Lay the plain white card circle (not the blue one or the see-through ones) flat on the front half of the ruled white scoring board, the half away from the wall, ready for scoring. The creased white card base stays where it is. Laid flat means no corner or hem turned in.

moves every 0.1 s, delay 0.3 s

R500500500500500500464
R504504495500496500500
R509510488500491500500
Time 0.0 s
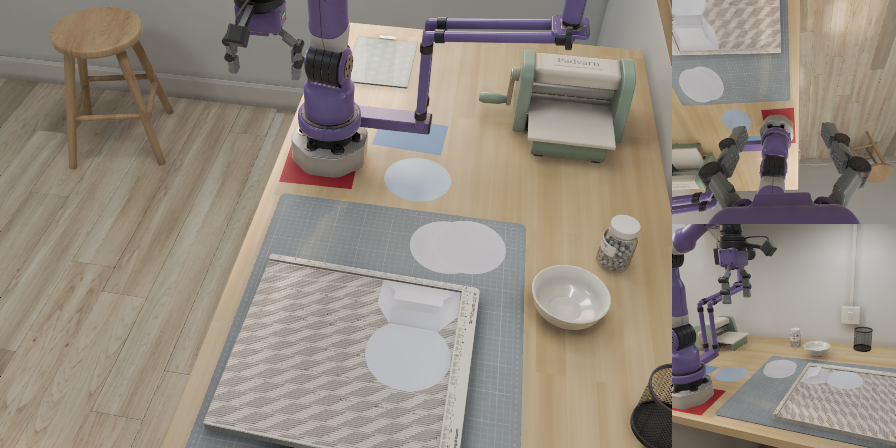C544 R473651489500600500402500519082

R515518480500484500500
R522525472500478500500
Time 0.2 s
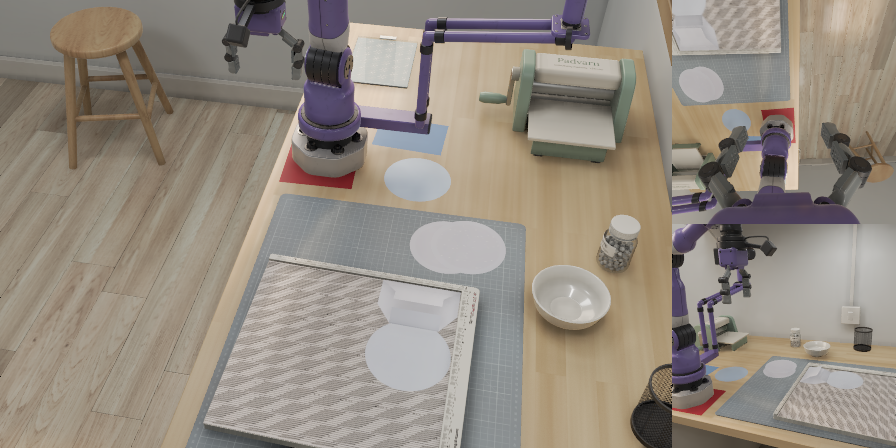C544 R473652488500600500402500518082

R526529467500474500500
R526530466499473499500
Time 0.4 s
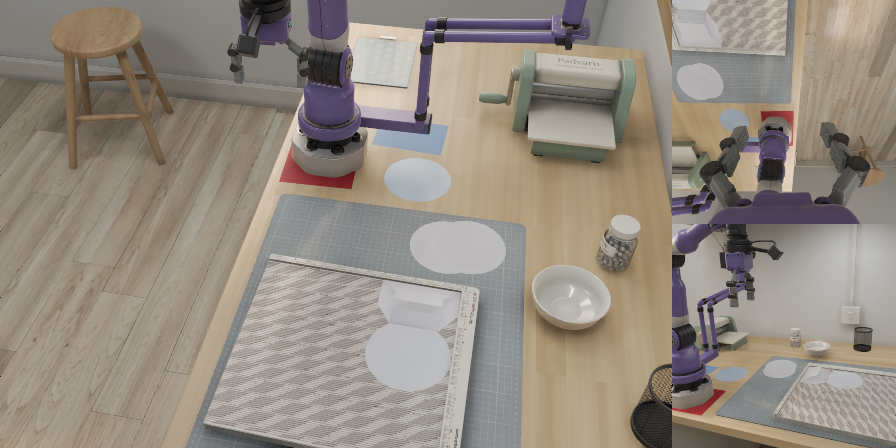C544 R475655485500600500400500509076

R526531467499473499500
R525532467499473500500
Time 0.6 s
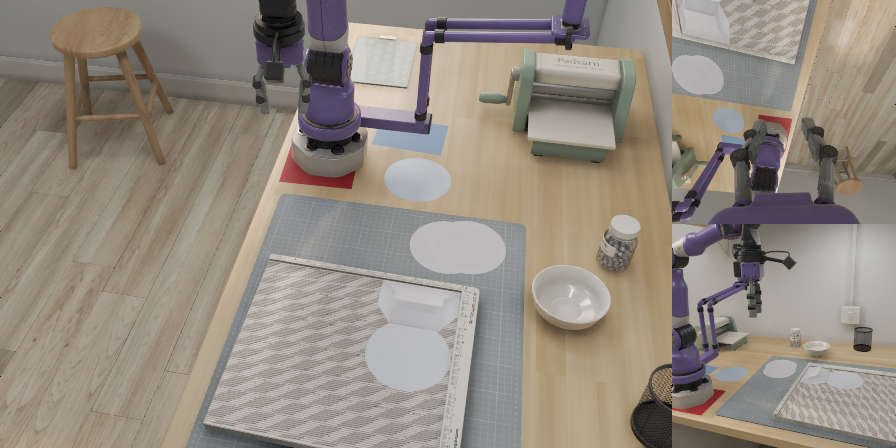C544 R481661478499600501400499491045

R525532467499473500500
R526533468499473500500
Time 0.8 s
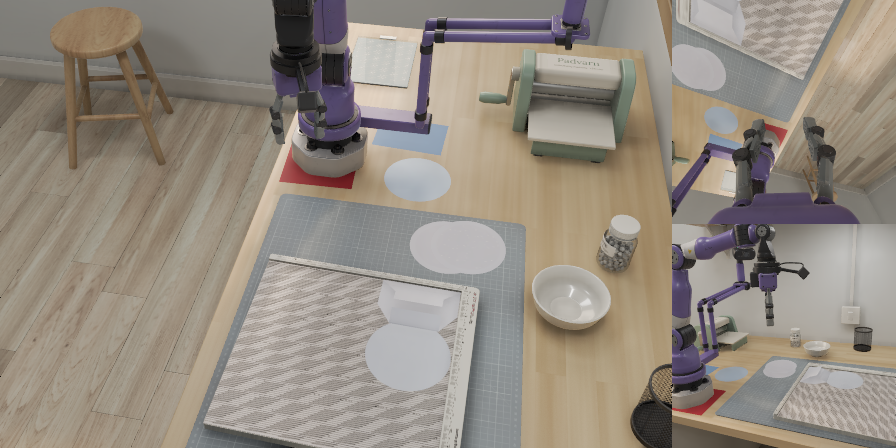C544 R487667471500600501405500470046

R525535469499472500500
R524535470499472499500
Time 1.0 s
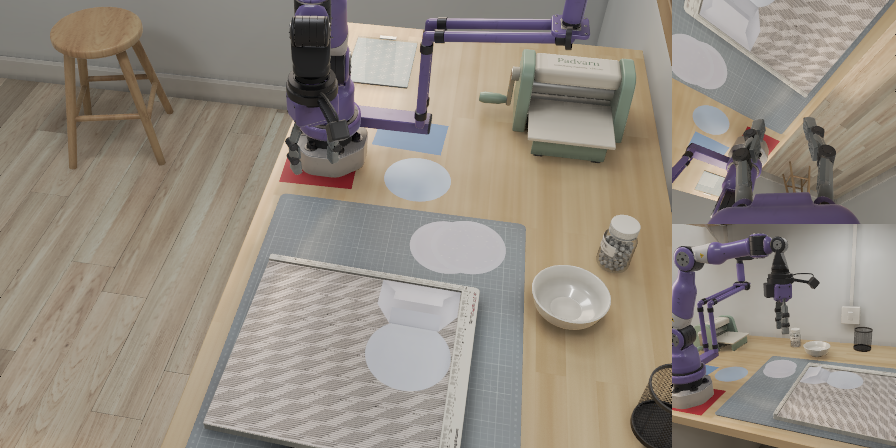C544 R492674464500600501413500451046

R524536471499473499500
R524538472499473500500
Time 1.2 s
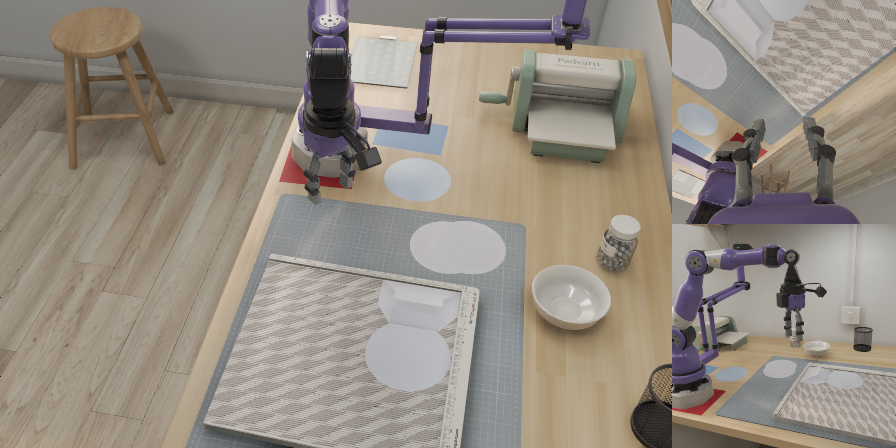C544 R498682457500600501424500435046

R523540474499473500500
R521542476499473499500
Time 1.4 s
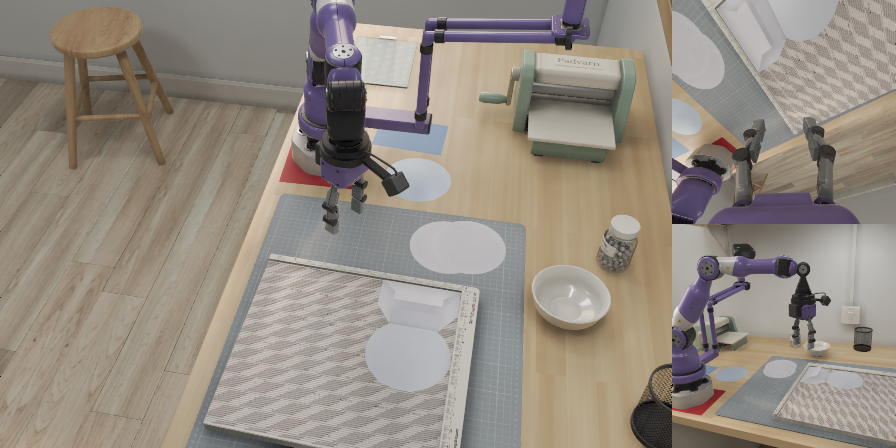C544 R503690451500600501440501420046

R518540481499475499500
R514535486499479500500
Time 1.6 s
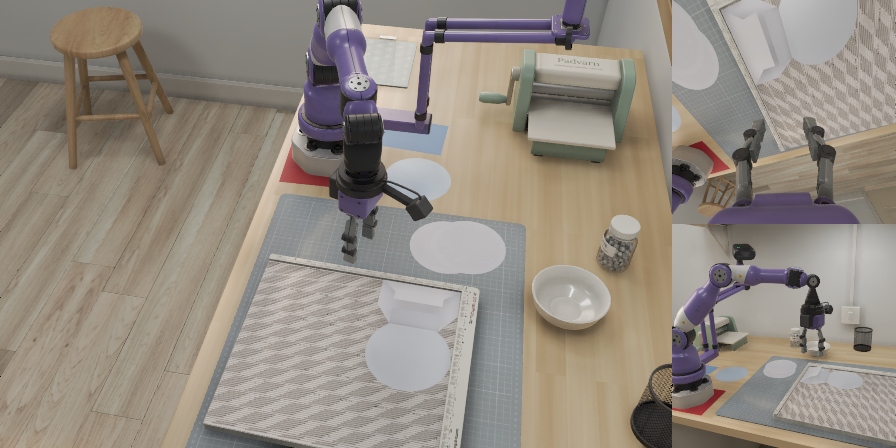C544 R509698445499600501457501410046

R510528491499484500500
R506521495499488499500
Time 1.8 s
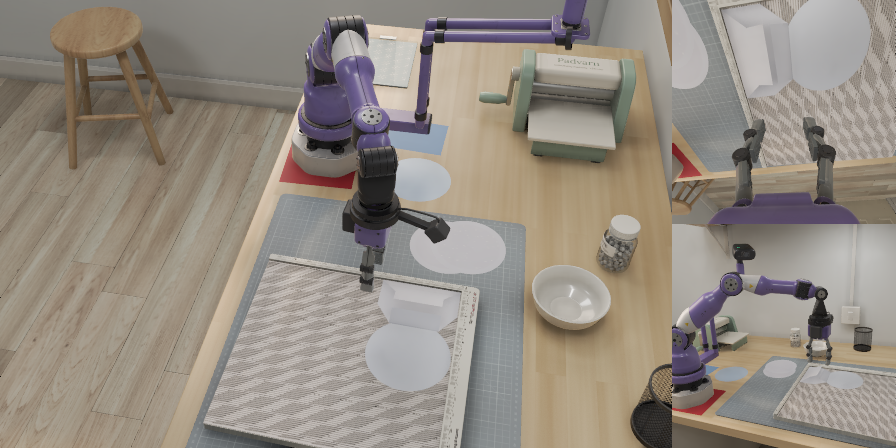C544 R513708440500600501476501403046

R503513498499492499500
hold
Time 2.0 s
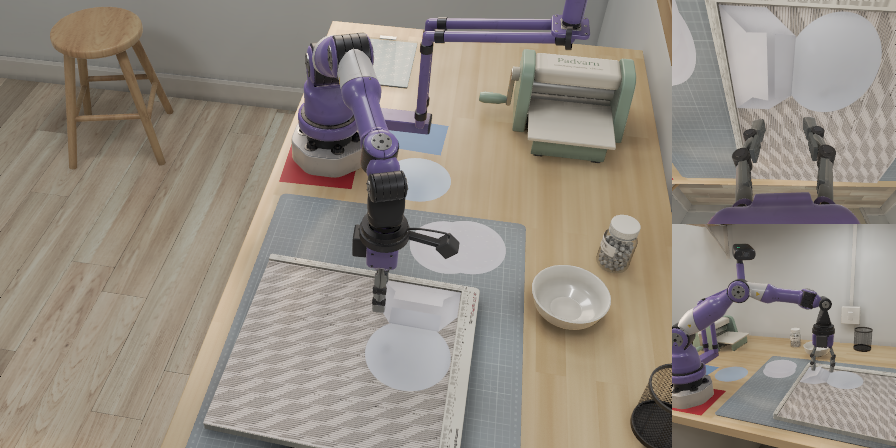C544 R516715438499600501491501400046

hold
R500501500
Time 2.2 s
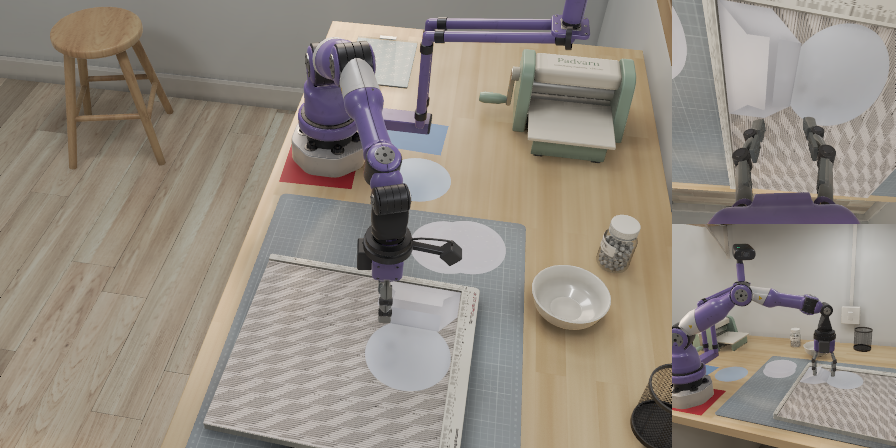C544 R517719437500600501499501400046

R500505500
R500510500
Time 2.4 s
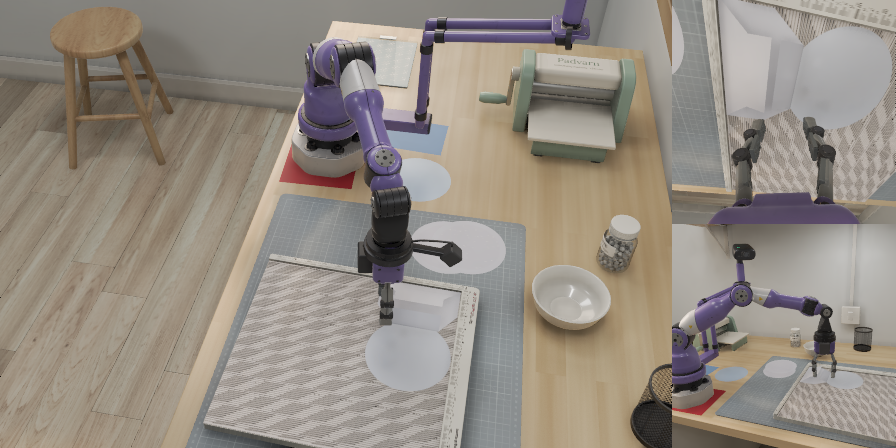C544 R517720437500600500500500400046

R500512500500499500500
R500511500
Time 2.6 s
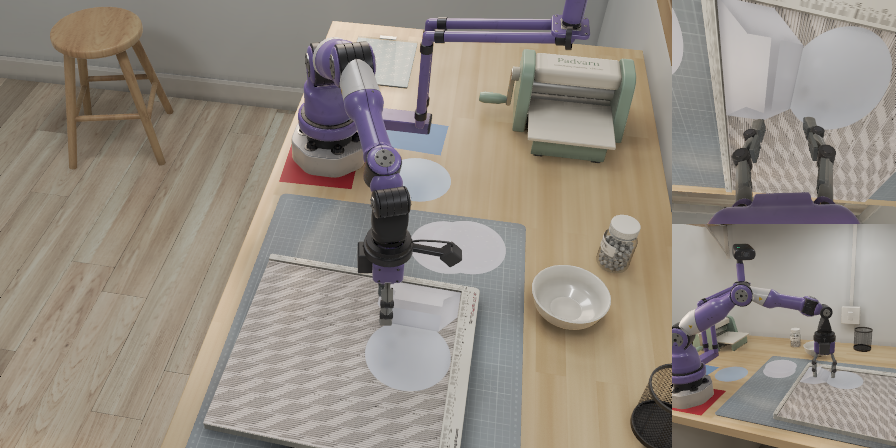C544 R517720437500600500500500400046

R500509500
R500507500
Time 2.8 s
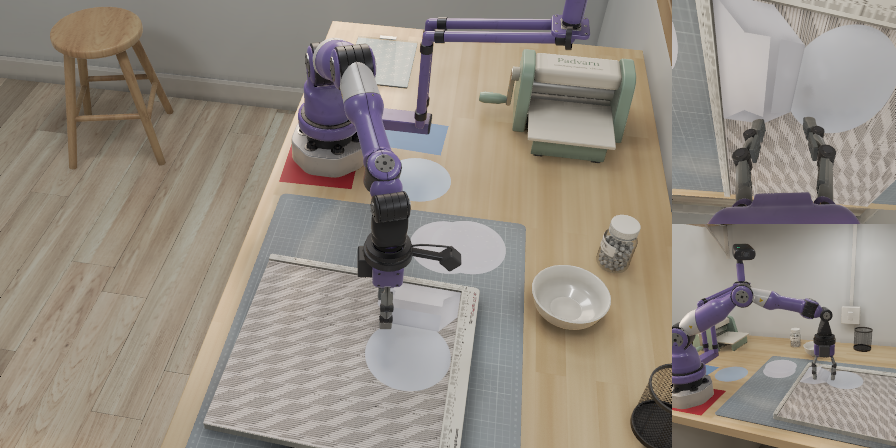C544 R517723437500600500500500400046

R500504500
R500504501
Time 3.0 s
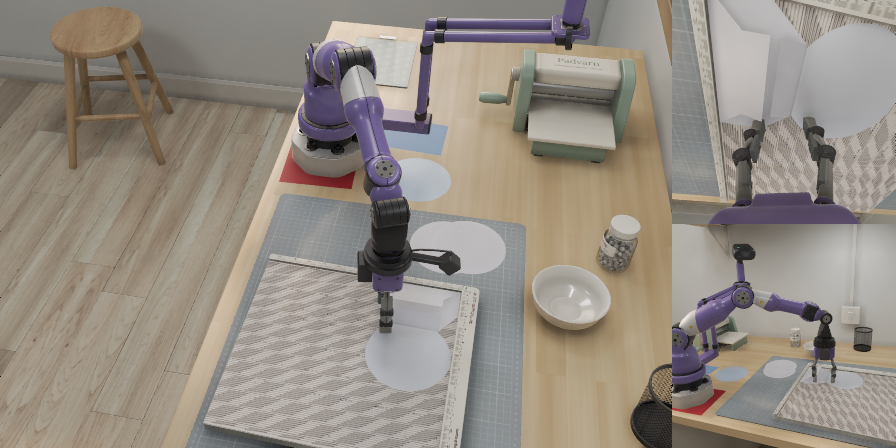C544 R517725437500600500501500400046

R499504501500502500500
R498504500500505500500
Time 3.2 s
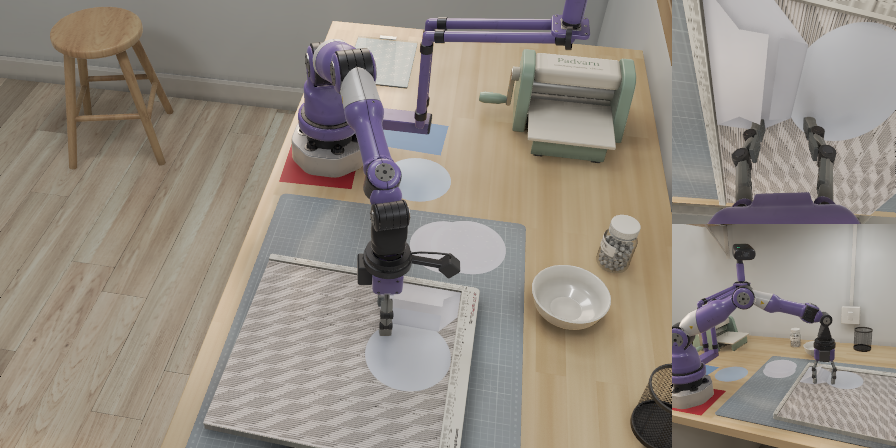C544 R517726437500600500501500400046

R498504500500508500500
R497504501500511500500
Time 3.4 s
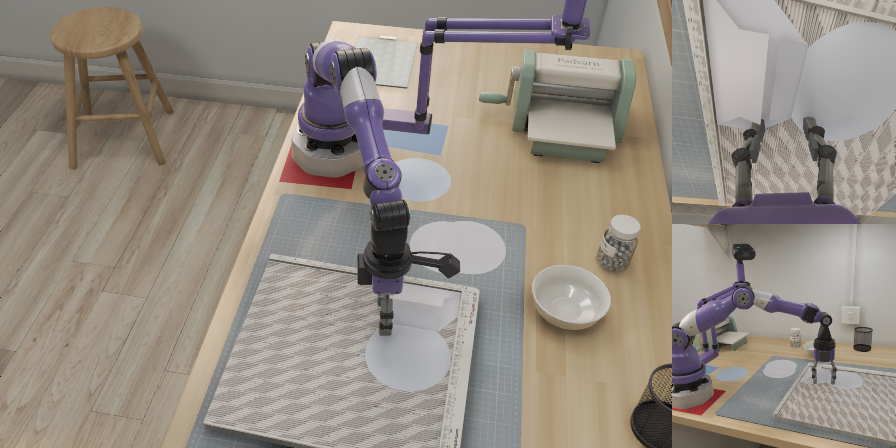C544 R517726437500600500501500400047

R496504501500514500500
R496504501500517500500
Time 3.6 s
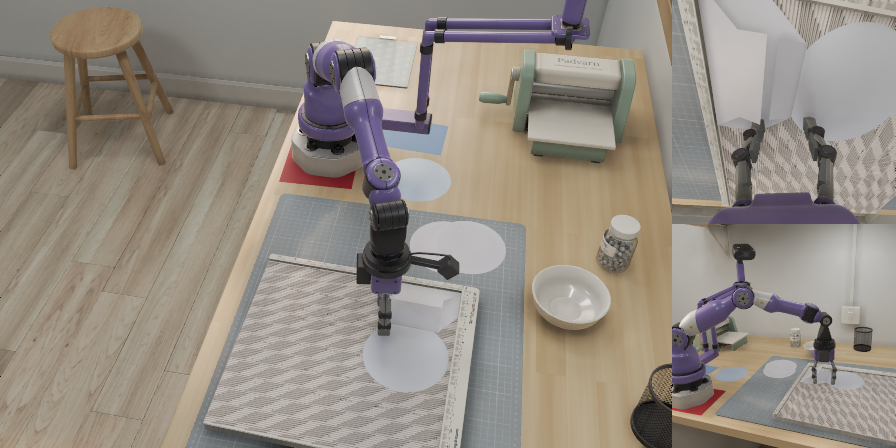C544 R517726437500600500496500400047

R496504502500518501500
R496504502501518501500
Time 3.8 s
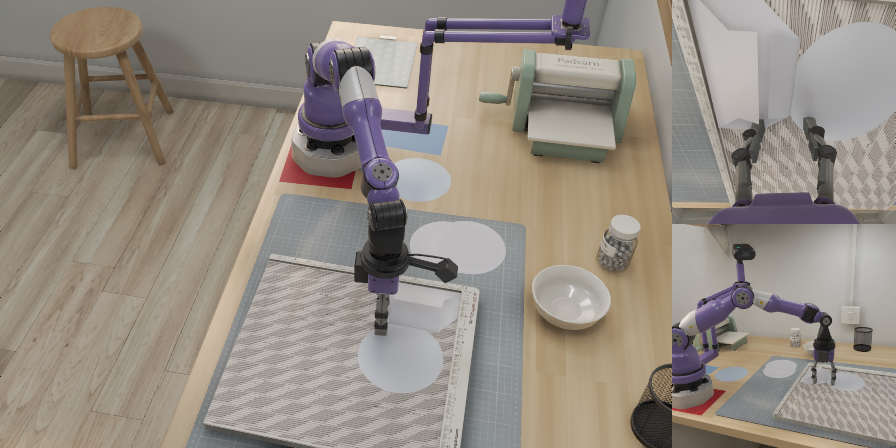C544 R516726437500600500487500401047

R496504502500518500500
R496504502500518500500
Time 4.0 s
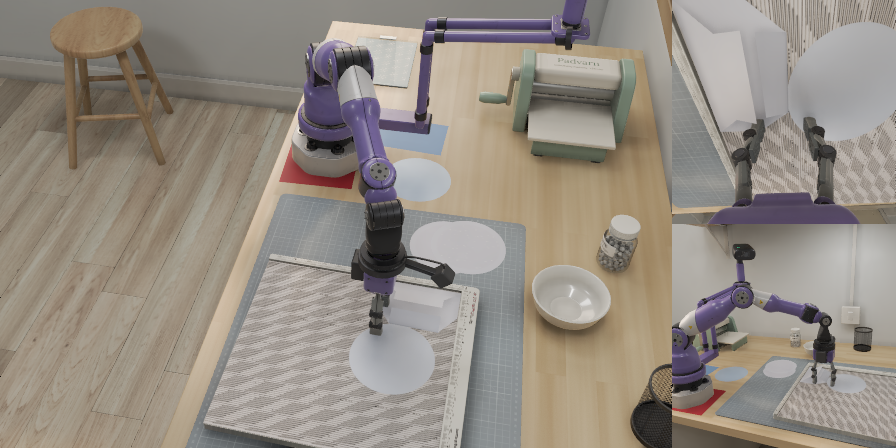C544 R515726437500600500474500403047

R496504503500518500500
R496504503500518500503
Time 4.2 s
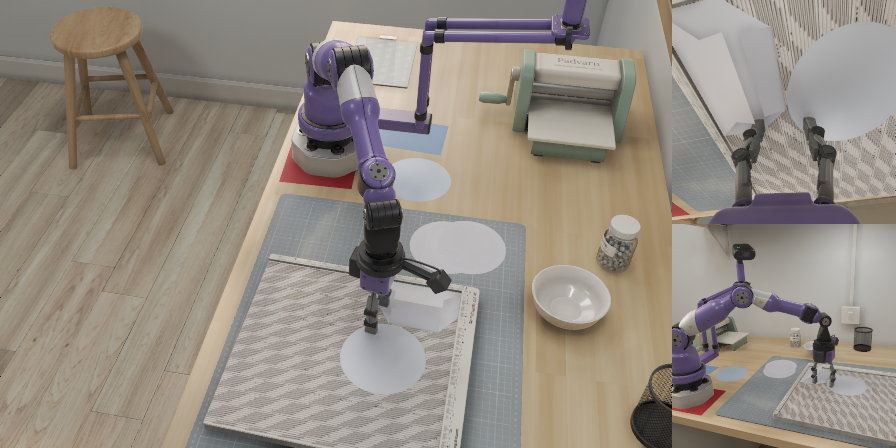C544 R514726438500600500462500408047

R495504503501518500500
R495504502501518500506
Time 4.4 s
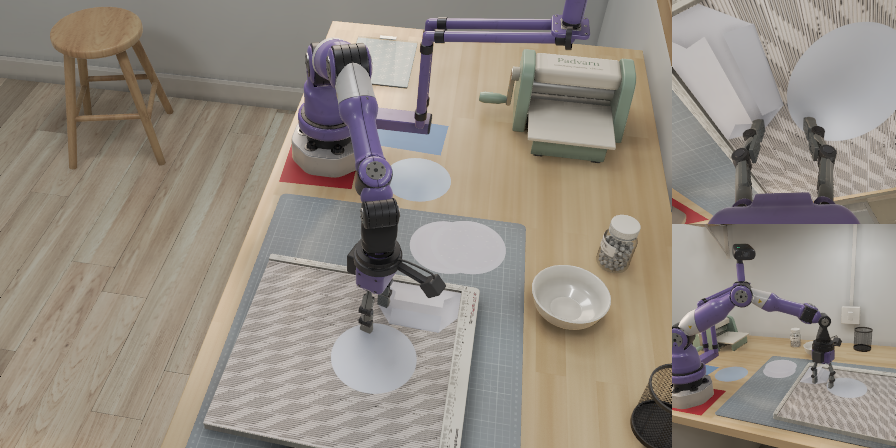C544 R514726438500600500450500413047

R495505502500517500500
R495504503500517500504
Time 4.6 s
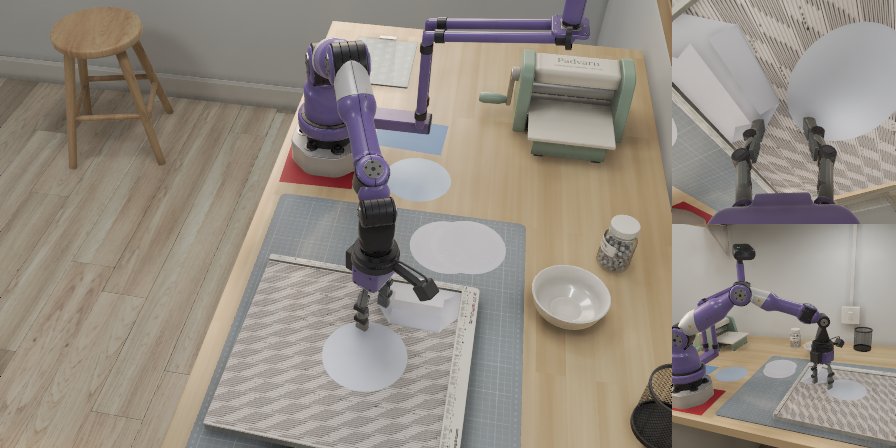C544 R513726438500600500439500421047

R495504504501518500500
R496504504501518500503
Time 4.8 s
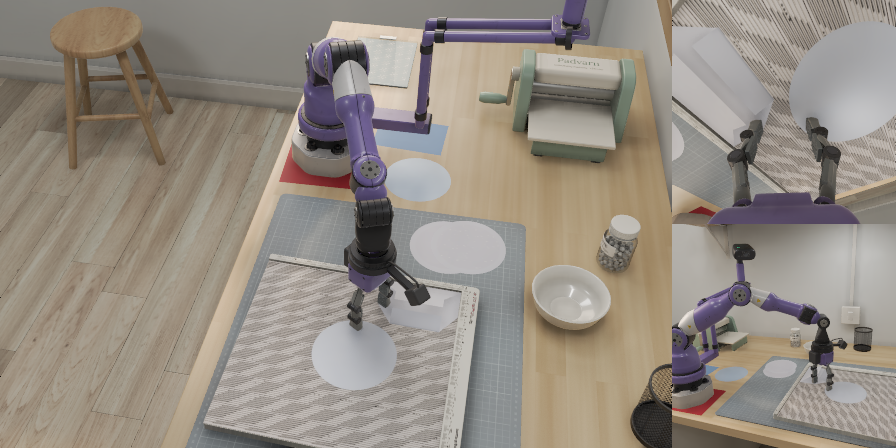C544 R512726439500600500429500430053

R496504504500518500500
R496504505500518500503
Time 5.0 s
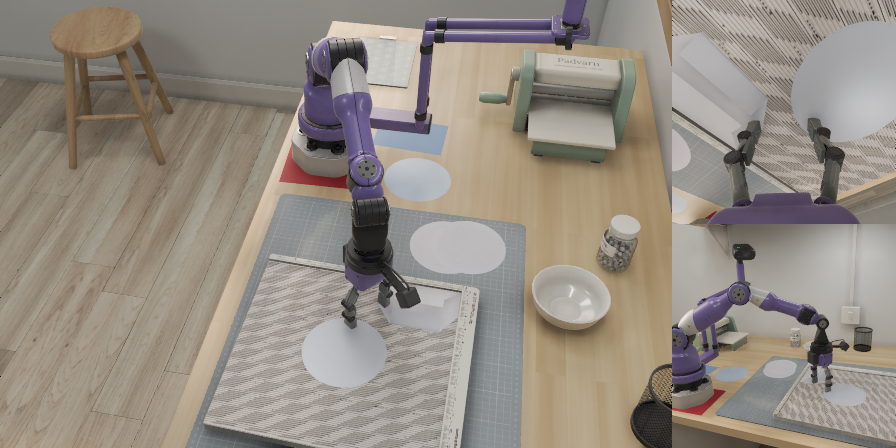C544 R511726439500600500420500439057

R495504505501518500500
R496503505501518500503
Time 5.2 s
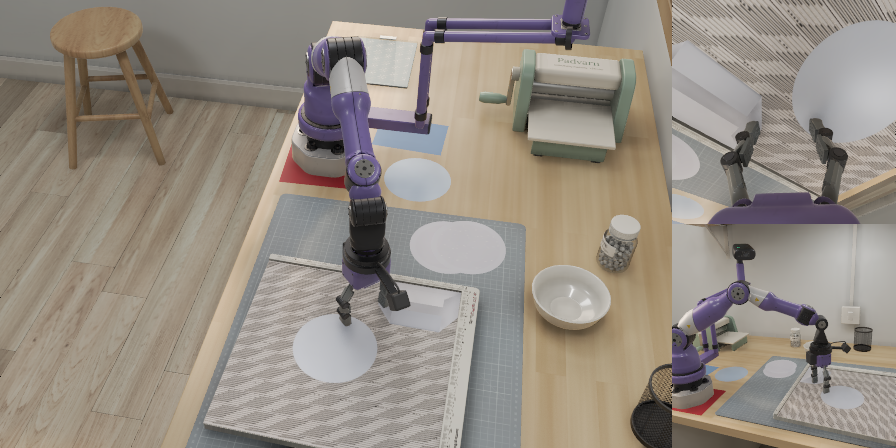C544 R510727440500600500413500451060

R496504506500518500500
R497503506500517500503
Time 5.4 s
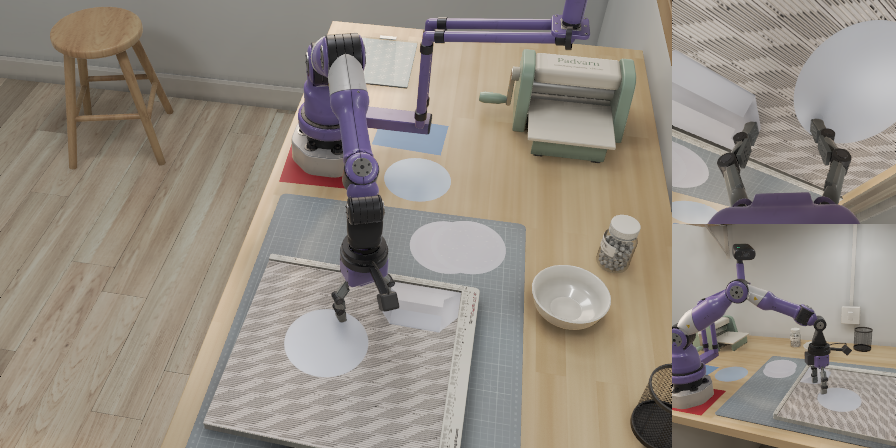C544 R509727441500600500407500463064

R497504505501515500500
R498503505501512500500
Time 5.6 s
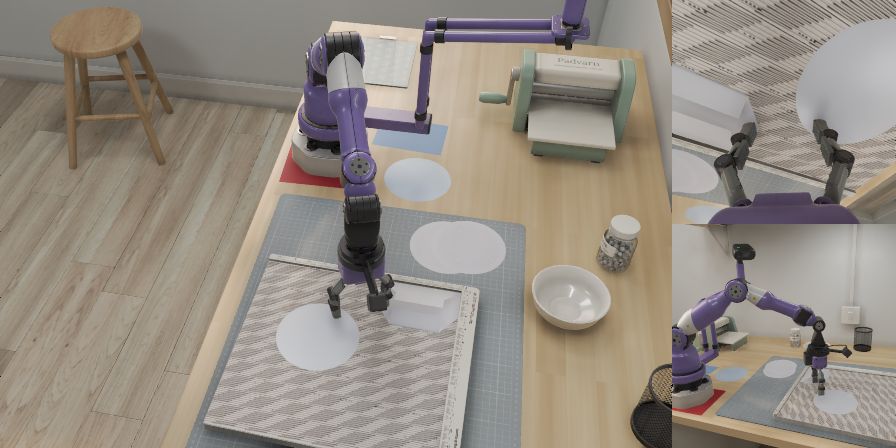C544 R508727442500600500403500476068

R499503504500510500500
R499503503500507500500
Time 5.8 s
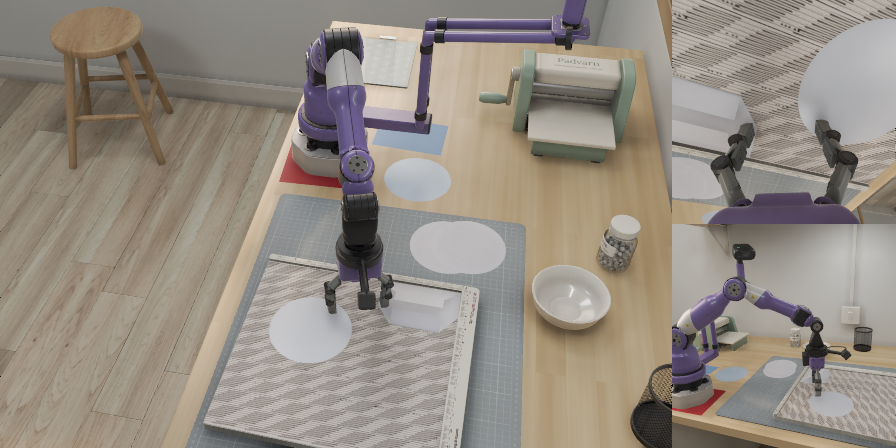C544 R507728443500600500401500488071

hold
hold
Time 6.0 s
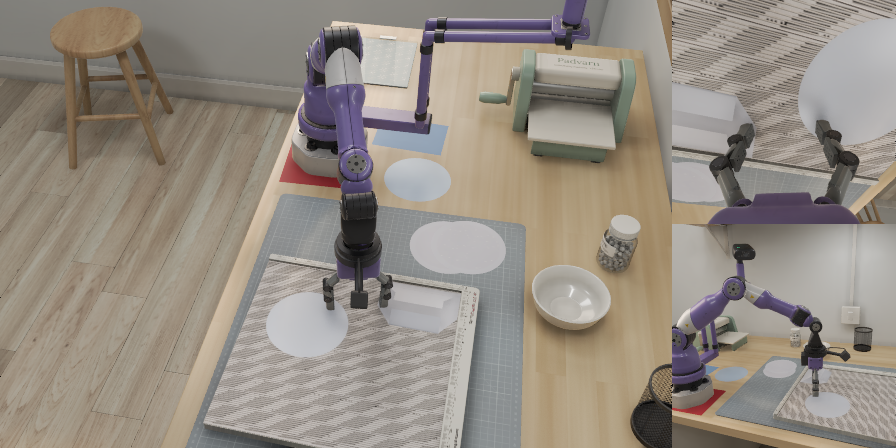C544 R507728444500600500400500496072

R500503501501501501500
hold
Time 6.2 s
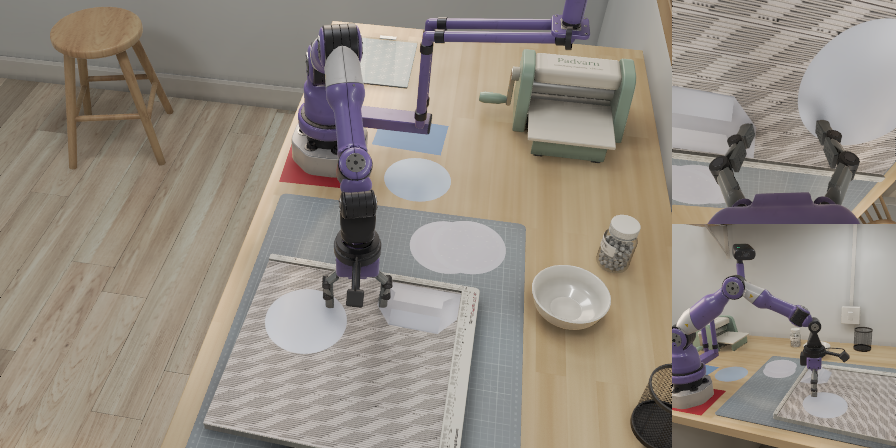C544 R507728444501600499400501500072

hold
R500492501
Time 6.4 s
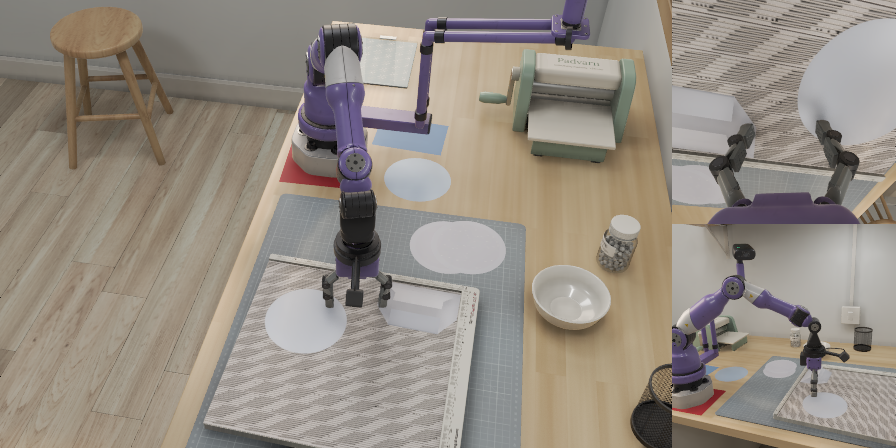C544 R507728444500600500400500500072

R500479502500500500509
R499463506
